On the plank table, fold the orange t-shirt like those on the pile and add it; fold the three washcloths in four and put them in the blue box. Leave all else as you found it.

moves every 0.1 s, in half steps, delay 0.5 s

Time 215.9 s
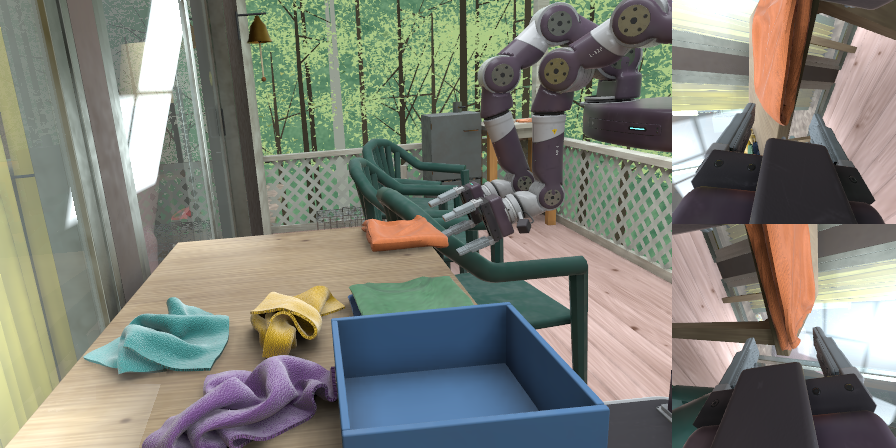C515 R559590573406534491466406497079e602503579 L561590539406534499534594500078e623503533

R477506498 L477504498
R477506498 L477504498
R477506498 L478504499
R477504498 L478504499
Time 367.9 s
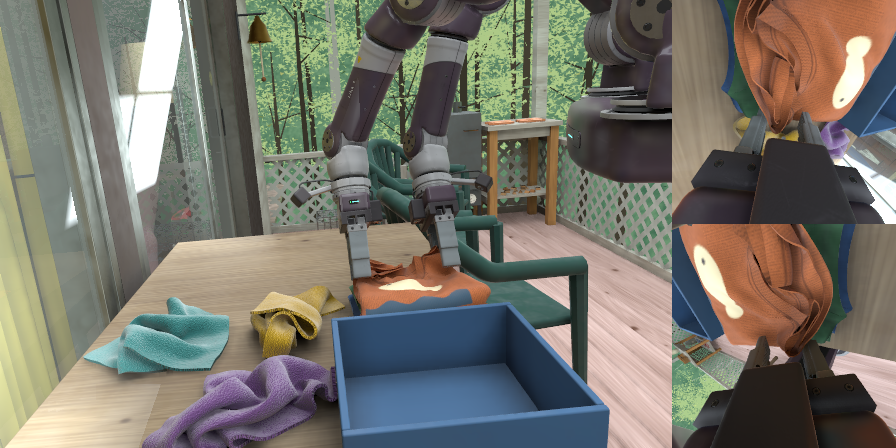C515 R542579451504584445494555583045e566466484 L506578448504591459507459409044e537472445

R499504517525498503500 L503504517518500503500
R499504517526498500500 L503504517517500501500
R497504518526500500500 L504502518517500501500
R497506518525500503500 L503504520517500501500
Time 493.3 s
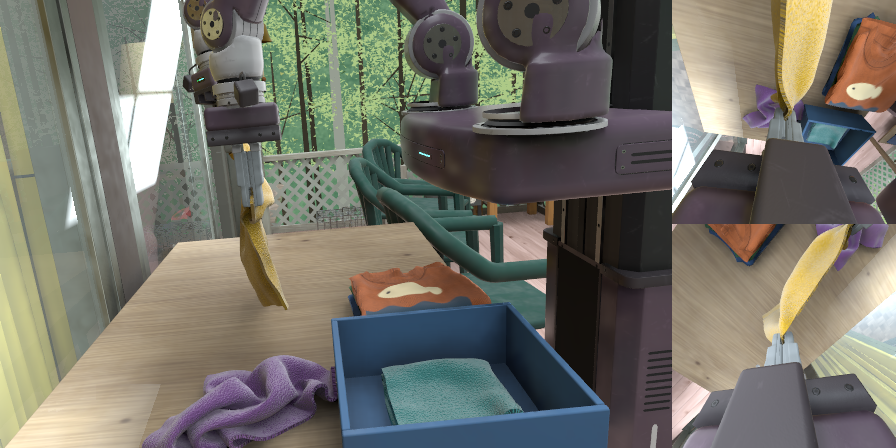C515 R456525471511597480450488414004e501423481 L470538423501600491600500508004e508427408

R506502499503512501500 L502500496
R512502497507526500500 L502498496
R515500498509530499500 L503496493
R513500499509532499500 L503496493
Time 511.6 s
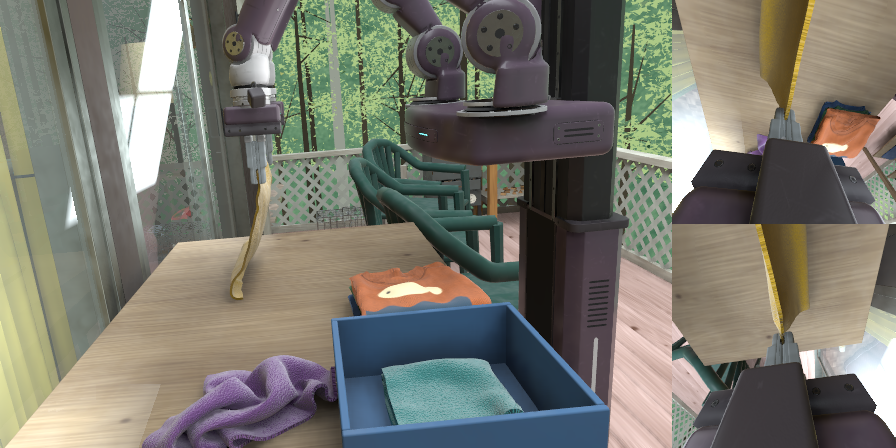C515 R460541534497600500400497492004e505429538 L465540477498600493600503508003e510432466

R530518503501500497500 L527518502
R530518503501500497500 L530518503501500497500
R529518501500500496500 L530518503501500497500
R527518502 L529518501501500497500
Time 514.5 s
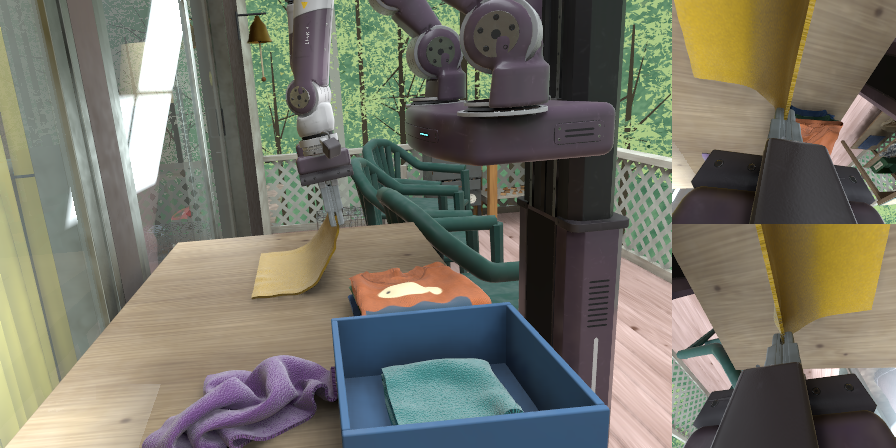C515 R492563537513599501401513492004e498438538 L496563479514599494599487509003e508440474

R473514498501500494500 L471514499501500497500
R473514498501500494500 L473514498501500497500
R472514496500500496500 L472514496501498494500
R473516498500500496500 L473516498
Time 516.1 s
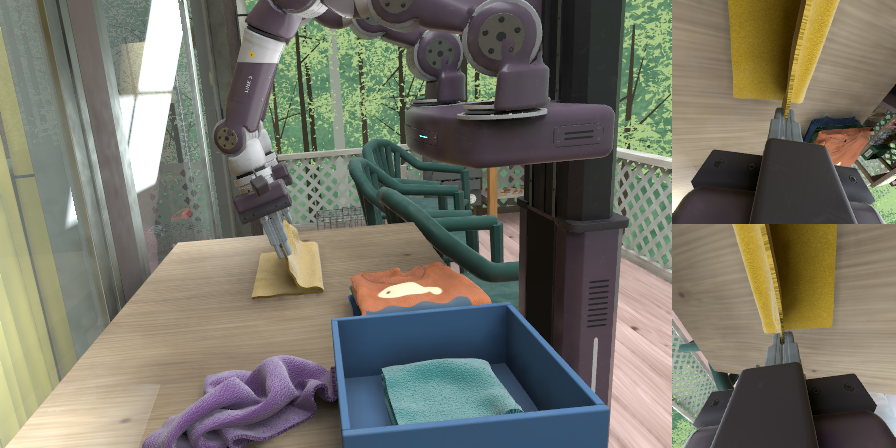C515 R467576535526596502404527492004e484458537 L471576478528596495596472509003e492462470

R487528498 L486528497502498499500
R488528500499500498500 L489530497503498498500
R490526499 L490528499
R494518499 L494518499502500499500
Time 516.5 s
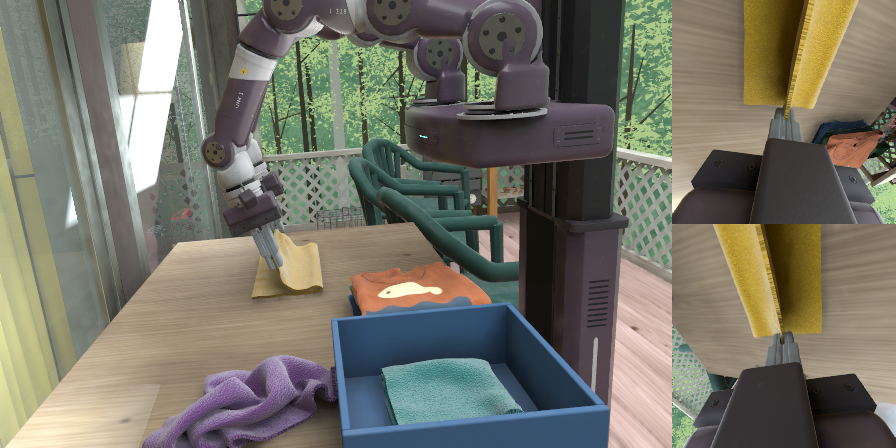C515 R462581535529596503405529492004e481465536 L467580477530595495595470509003e489470469

hold
hold
R503500501502500499500
hold
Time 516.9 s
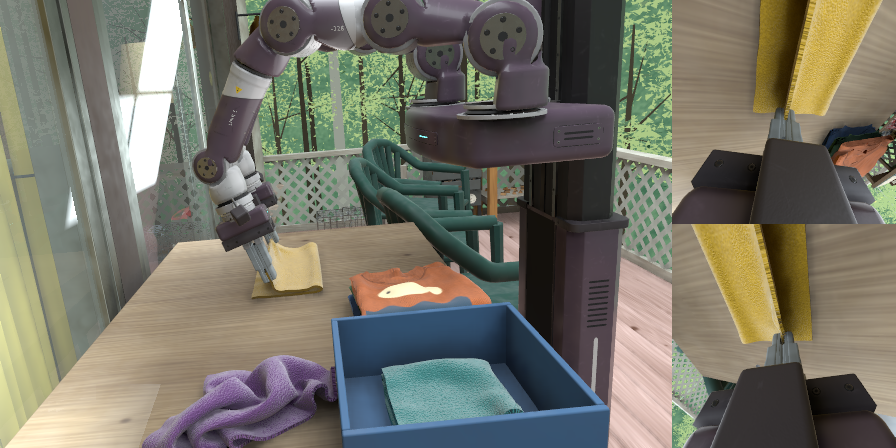C515 R458587535531595503405531492004e479473536 L464586477532595497595469509003e487477468

hold
hold
hold
R493500500499500503500 L493500500500502504500
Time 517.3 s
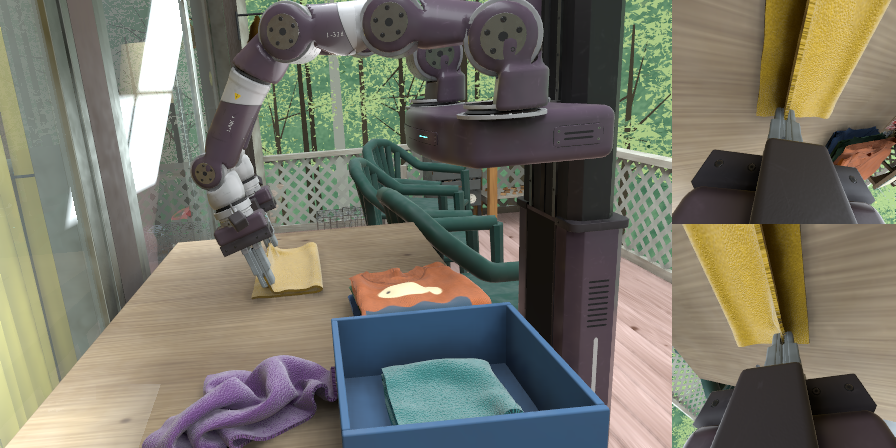C515 R458589535530595503405530492004e478475536 L463588476532595497594469509003e487480467

R485500498499500506500 L484502501504502510500
R485504498499500506500 L484506501504500510500
R487508498499500506500 L487508498
R487510498499500506500 L487510498502500503500
R490510499499500506510 L487510498503500505510
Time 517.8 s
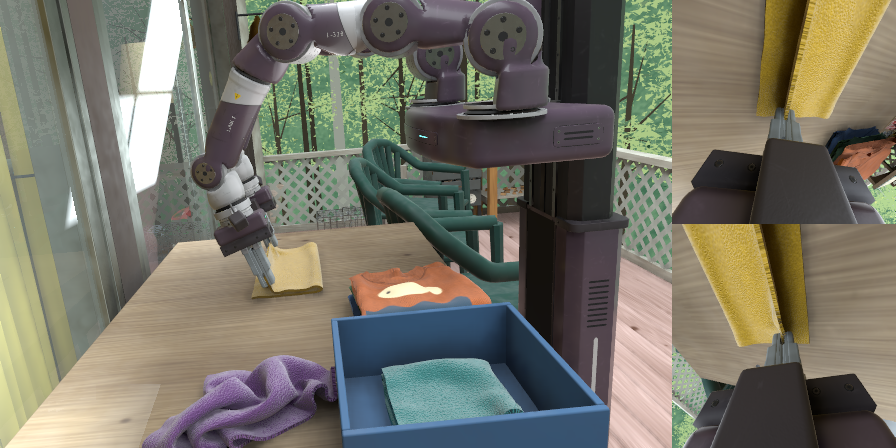C515 R458589535531595503405531492004e478476536 L463588476532595497594469509003e487480467

R494506499500500504506 L494506499503500505507
R499502498499500503513 L500502500502500503517
hold
R501500502501500502509 L500500500501500502510
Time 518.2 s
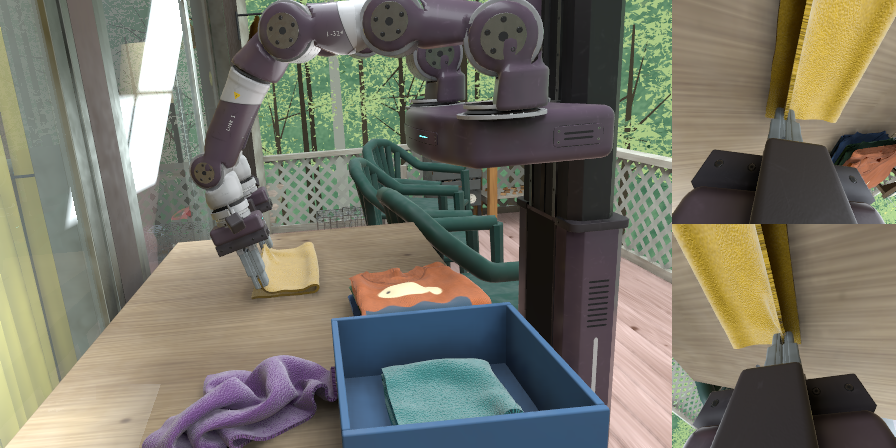C515 R454589534527596502404527492004e478476536 L460589476527596499596473508003e487480467

R501500502501500502500
R499500498499500503500 L499500498502500503500
R492502498500500507500 L493500500501500509500
R486504499500500512500 L486502499498500513500
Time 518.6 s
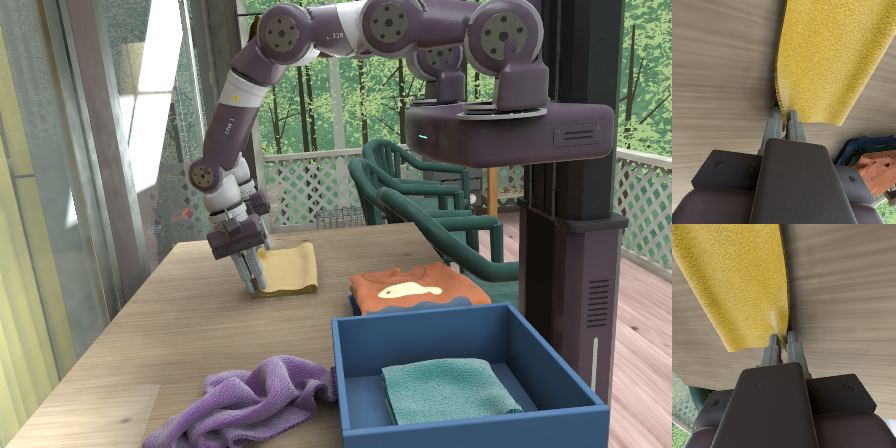C515 R453590534524597502403524492020e478477536 L458590476524597501597476508020e486481466

R483504499498500513500 L483504499498500513500
R482504497498500513500 L480504498498500513500
R482504497498500513500 L482504497500500512500
R485502498499500510500 L485502498501500509500
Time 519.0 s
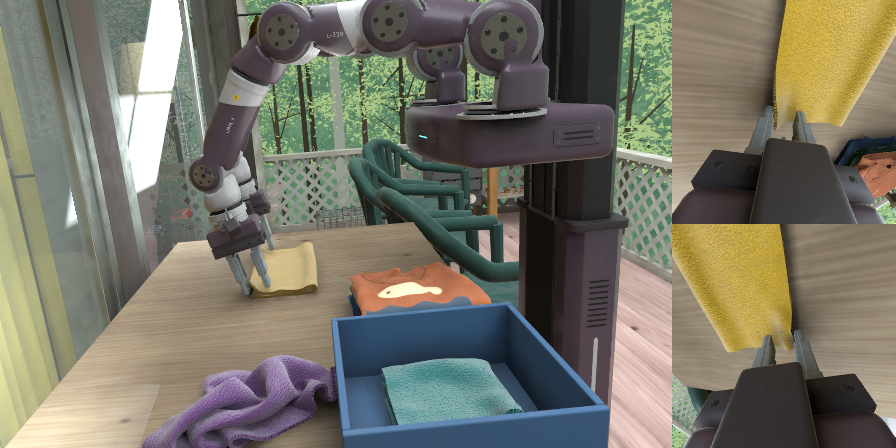C515 R452590534523597502403523492029e478476536 L457590476523597502597477508030e486480466

R485502498500500507500 L485502498500500507500
R483502499499500506500 L483502499499500506500
R485502498499500506500 L483502499499500506500
R486500499500500507500 L485502498500500507500
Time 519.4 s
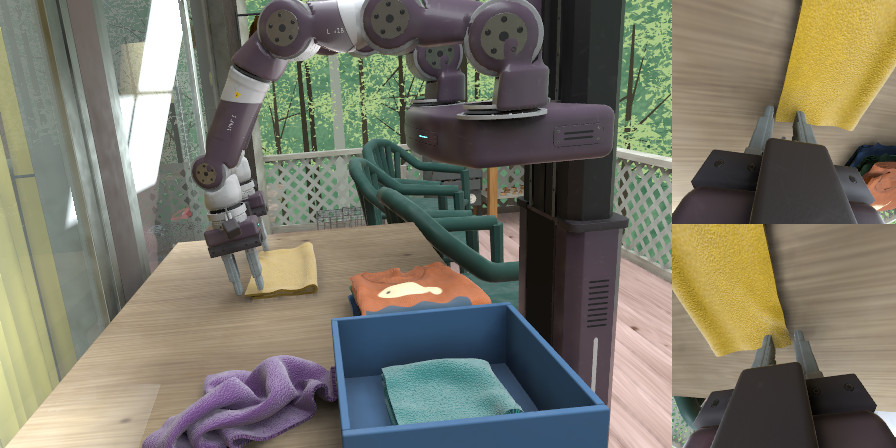C515 R448591534514599501401514492029e478476536 L453590476514599501599486508030e487479466

R493500500
hold
R500502500
hold
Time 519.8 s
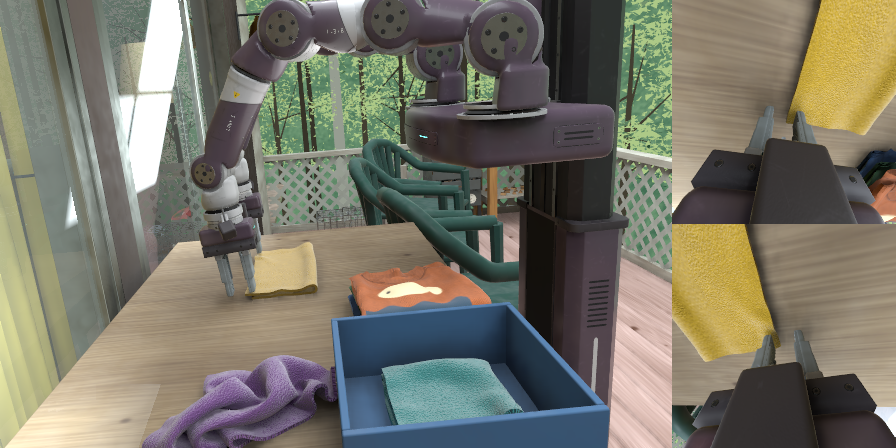C515 R444591533508600500401508491029e478476536 L449590476508600501599492508030e487479466

R502498499 L500498500
R503480501501506502500 L502480496498494501500
R502462503501510502500 L503462493498490504500
R501456506501512502500 L504456491498488504500
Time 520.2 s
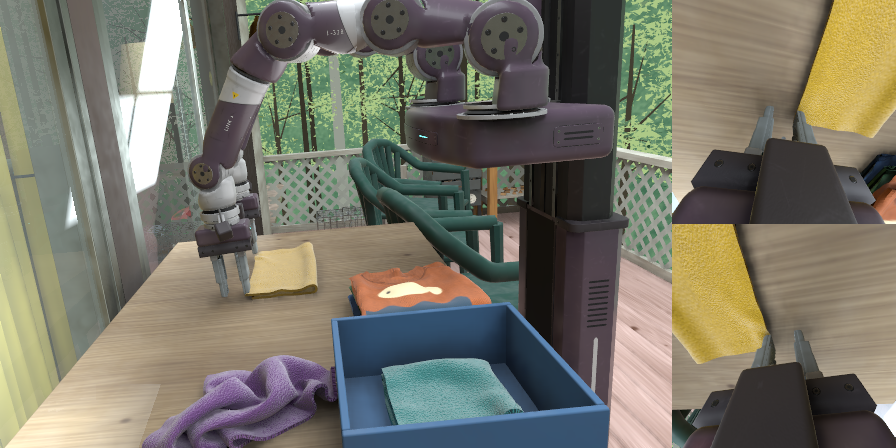C515 R442591533505600500401505491029e478476536 L447591475505600501600495508030e486480465

R503458505501514502503 L505456490498486501503
R510470505498520501500 L513460475500480500500
R518482506497526499503 L525466461500474500500
R520490506497530499500 L532468452498470501500
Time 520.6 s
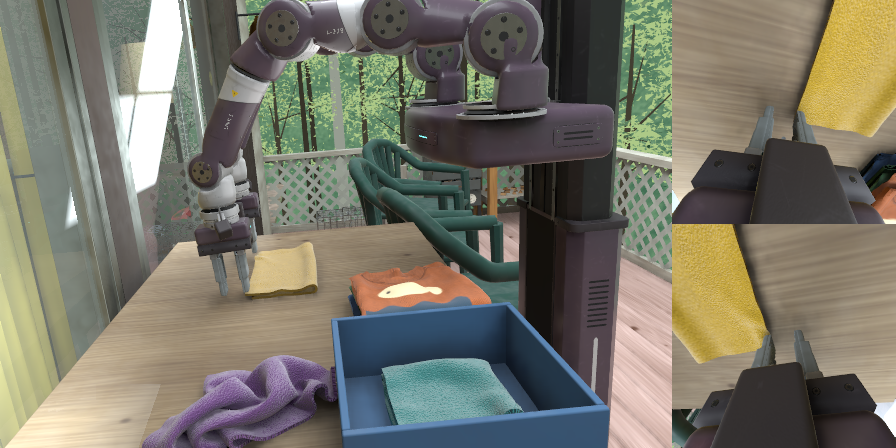C515 R442590533505600500400505493029e478474536 L447589475505600500599495510030e487478465

R519490505497530499500 L532468452498470501505
R521492504497530499500 L532468452498470501500
R521490504497530499504 L532470452498468501500
R522490505497530499500 L532468452498468501500
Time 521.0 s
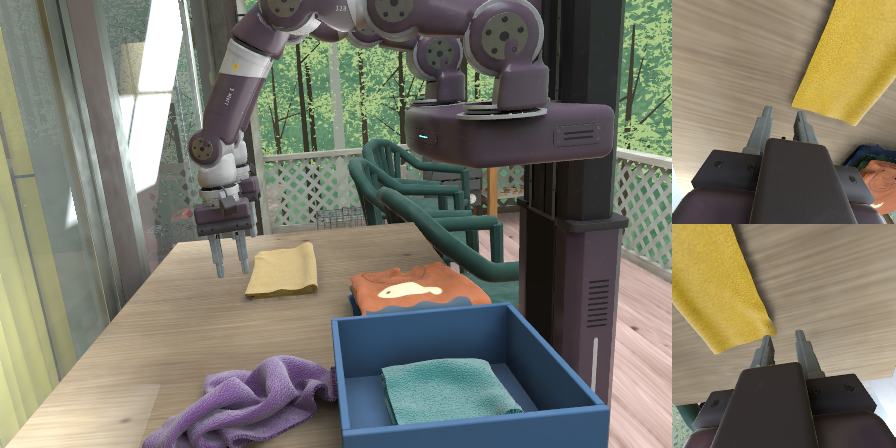C515 R443581535503600499400503505032e481466538 L448579472503600500598497521033e489468463

R522490505497530499500 L533468454500470500505
R522490505497532499500 L533468454500470500500
R521490504497530499505 L530470453497470499500
R519490505497530499500 L530470453497470499500
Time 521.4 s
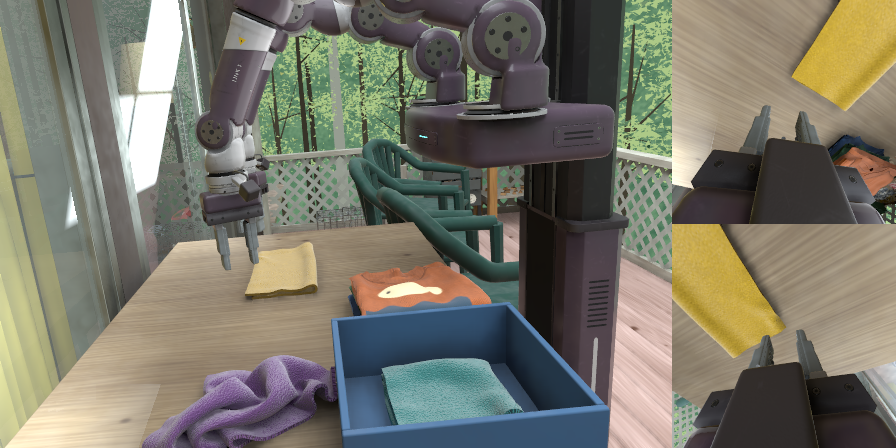C515 R447579536503600497404504527035e482462539 L455572462501600500591499542038e492457457

R522492505497530499500 L532470452498470501503
R520498502496530498500 L529478456498472501500
R516504499497530495500 L524488459500476500500
R515510498497528495500 L520492460499478498500
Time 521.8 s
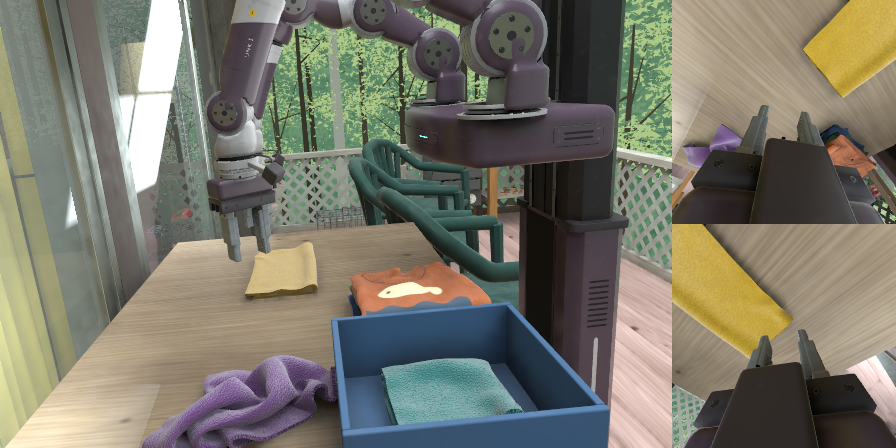C515 R451576537502600494413505549039e484458541 L461565452500600501578500562043e496448450

R517510497497528495500 L521494459499476498500
R518508498498528497500 L521494459500476500500
R518508498496528498500 L523492460500478500503
R517508497495530496500 L523492460499478498500
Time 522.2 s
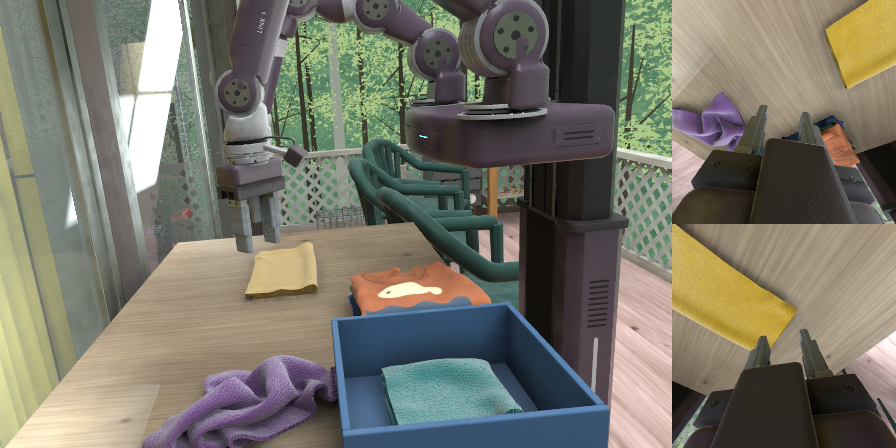C515 R455574538501600491426507567044e486455543 L467559441499600500562501578046e501441444

R517508497497530495500 L523492460499478498500
R515510498497528495500 L523494460498476501500
R515510498495528496500 L523494460498476501500
R516508499495530496500 L521492459500478500500
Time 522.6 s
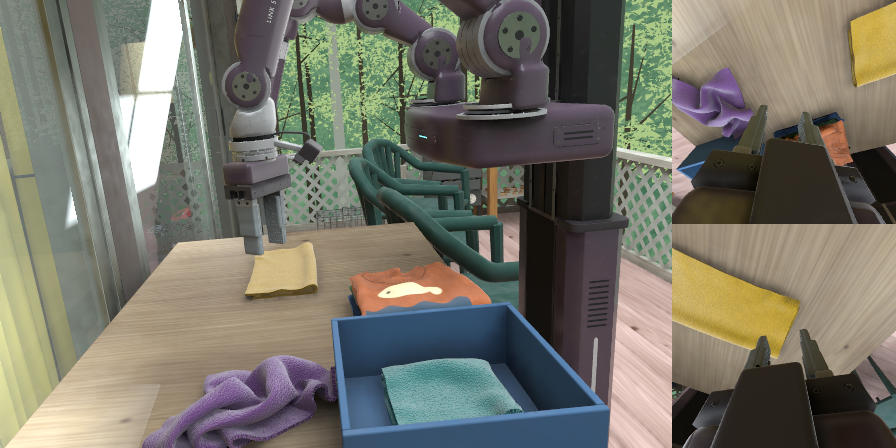C515 R458576537502599489443511581044e486455544 L471557432499600500548500588046e504439438

R518508498498528497500 L520492460500478500503
R517508497498528497500 L521492461499478498500
R515508498497528495500 L522494463499478498500
R509506499498518497500 L514496477
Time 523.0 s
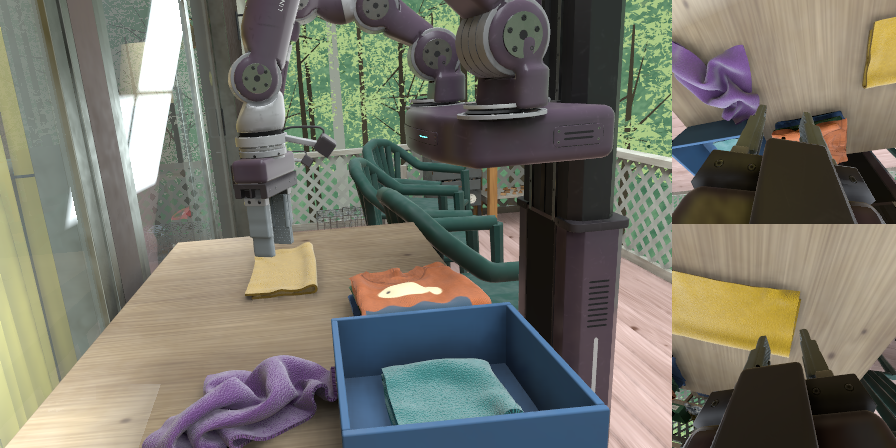C515 R462578536503599485463515592044e486456545 L476555424500600500532500595049e507437432

R504502500
hold
hold
R500514500 L502502499
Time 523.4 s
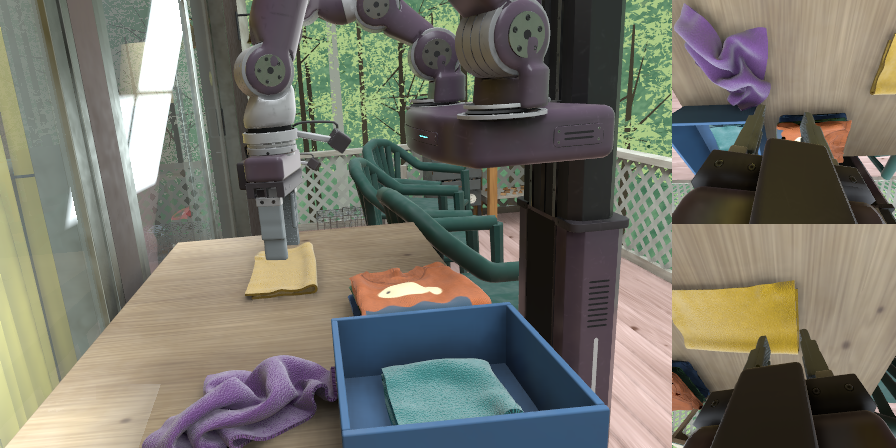C515 R465580536502598482484518597044e486457546 L480553415500600500515500599052e511435427

R498526501498498501500
R498530501
R497528502
R499524503
